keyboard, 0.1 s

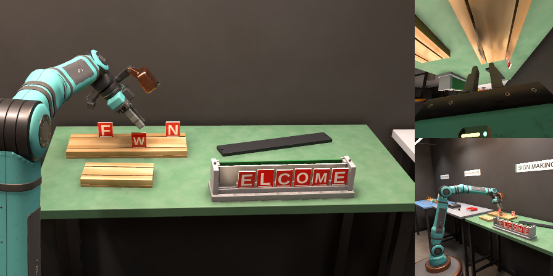R -182 715 1597, 62 78 5, -8 0 100, 24. Base. Camera 826, 1 43 90, 100 -3 0

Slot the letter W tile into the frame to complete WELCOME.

> f11
